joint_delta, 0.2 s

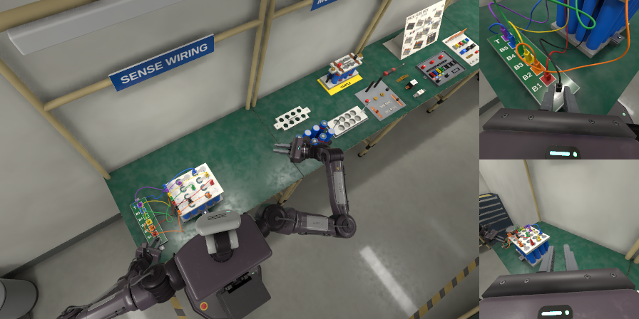R joints 111 129 -96 108 -63 51 -137, 347 -464 373, 67 66 -34, 70 -71 0, 18. L joints 55 86 -127 123 17 -5 -133, 309 224 44, 51 -50 -69, -70 -71 0, 18. Torso joints 752. Base. Camera -55 68 1560, 33 -27 -91, -51 -86 7

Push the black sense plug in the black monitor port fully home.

L501503501501498501500508 B500500500
